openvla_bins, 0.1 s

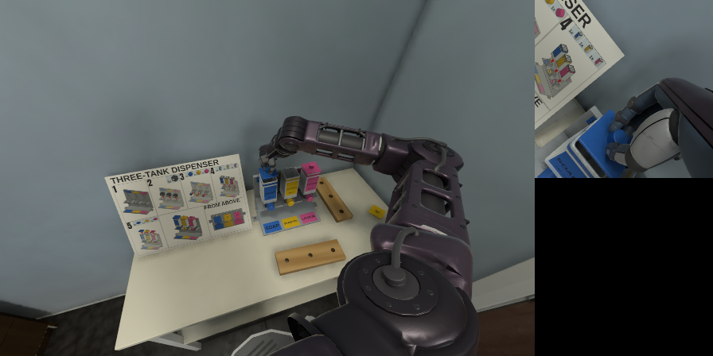R 2 -29 612, 1 71 71, -52 -60 61, 9, tips 12 27 104, 20 48 105, 5 49 105, -8 36 47, -18 35 42. Base. Head -36 45. Camera 683, 0 -70 -71

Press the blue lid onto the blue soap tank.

128 129 129 128 127 129 0 128 128 128 128 128 128 128 128 128 128 128 128 128 128 128 128 128 128 128 128
